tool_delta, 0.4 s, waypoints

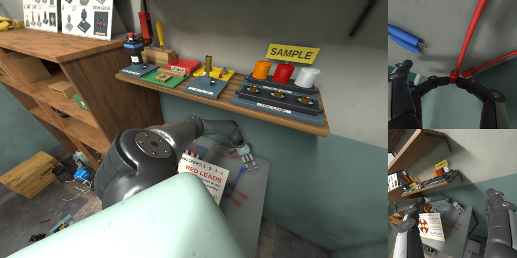R 417 235 -106, 3 7 100, 94 34 -5, 126, tips 0 -75 145, 23 74 147, 0 74 147, -23 74 147. L 366 777 542, 55 83 -11, 6 9 99, 9, tips 0 15 129, 23 -82 143, 0 -12 131, -23 -86 142. Base. Head 61 43. Camera 810, 0 68 73, 100 0 0

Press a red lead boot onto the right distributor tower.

R500499500500500500500t500500500 L527500482506501505491t500492496i500505502m500512493r500504502 B500500500 E499500
